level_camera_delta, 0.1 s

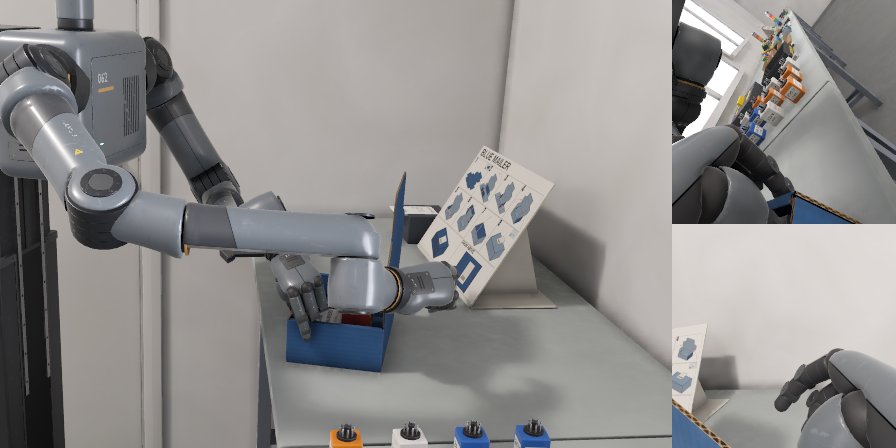R 167 441 1200, 15 59 79, 94 -33 7, 34, tips 16 12 123, 27 81 125, 6 44 75, -13 40 67. L -19 539 1266, 34 93 -10, -33 22 92, 0, tips 15 -37 123, 24 -55 125, 6 -45 64, -13 -42 56. Base. Camera 600, 1 27 96, 100 -5 0

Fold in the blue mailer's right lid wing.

R501501499500500500501t500500500i500500500m500500500r500500500 L500507500501500501500t505481493i498519490m500500500r500500500 B500500500
